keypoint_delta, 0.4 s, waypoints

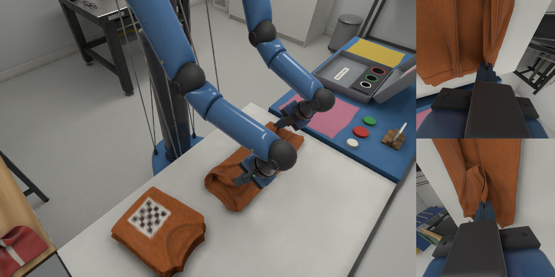R 110 685 435, -29 91 29, 65 41 -64, 4. L 277 703 695, -36 86 37, -61 -52 60, 4. Base. Camera 738, 0 75 66, 100 0 0

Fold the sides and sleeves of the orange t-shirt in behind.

R508512492492493507486492513 L502505497500498502495495508 B500500500
